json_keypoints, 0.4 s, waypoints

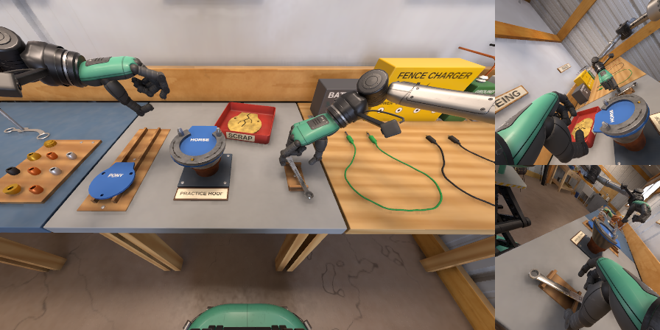R 495 -137 45, -1 9 -100, -13 99 9, 46, tips 14 5 120, 15 87 121, 6 44 74, -10 40 66, -22 39 60. L 548 202 185, 17 -51 -84, -26 80 -54, 16, tips 17 -25 106, 17 -69 108, 6 -44 74, -10 -40 66, -22 -39 59. Base. Head 0 34. Camera 183 0 371, 68 0 -73, 0 -100 0
{"right": {"points": [496.1, -148.4, 164.7, 499.2, -169.6, 42.2, 490.7, -105.0, 48.3], "thumb": [14.2, 4.9, 120.2], "index": [15.0, 87.1, 120.9], "middle": [6.3, 43.6, 74.3], "ring": [-9.9, 40.3, 66.0], "little": [-21.5, 38.7, 59.6]}, "left": {"points": [527.7, 263.0, 286.3, 543.4, 216.2, 175.4, 552.6, 187.3, 194.7], "thumb": [16.9, -25.3, 106.2], "index": [17.3, -68.9, 107.5], "middle": [5.8, -43.6, 73.8], "ring": [-9.5, -40.3, 66.0], "little": [-21.6, -39.3, 59.4]}, "base": [0.0, 0.0, 0.000], "head": [-0.001, 0.600]}

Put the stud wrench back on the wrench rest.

{"right": {"points": [496.1, -148.6, 168.0, 499.3, -169.0, 45.5, 491.2, -105.5, 51.6], "thumb": [14.5, 5.6, 120.2], "index": [14.8, 87.6, 121.3], "middle": [6.3, 43.6, 74.0], "little": [-21.3, 38.8, 59.7]}, "left": {"points": [528.1, 261.7, 286.8, 543.6, 216.0, 175.5, 552.7, 186.6, 194.7], "thumb": [16.9, -23.8, 106.2], "index": [17.3, -70.4, 107.5], "middle": [5.8, -43.6, 73.9], "ring": [-9.7, -40.4, 65.9], "little": [-21.4, -39.3, 59.1]}, "base": [-0.3, 0.1, 0.000]}
